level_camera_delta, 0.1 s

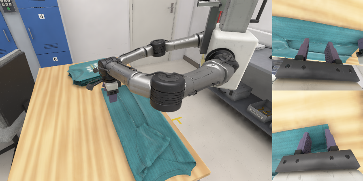R -196 582 849, -40 91 -15, -35 0 94, 40. L -121 489 630, 1 100 0, -35 0 94, 45. Base. Camera 622, 0 58 81, 100 0 0

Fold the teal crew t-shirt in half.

R502506501500500500500 L498501503500500500500 B500500500
